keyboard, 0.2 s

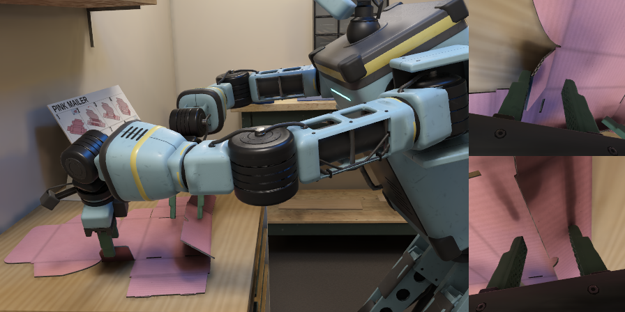R -127 419 1103, -5 94 -34, 100 5 0, 50. L -255 401 921, -1 92 39, -3 -40 92, 37. Base. Camera 457, -1 25 97, 100 4 0

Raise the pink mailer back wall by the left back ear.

R> x1 L> r5 w13 k5 x4
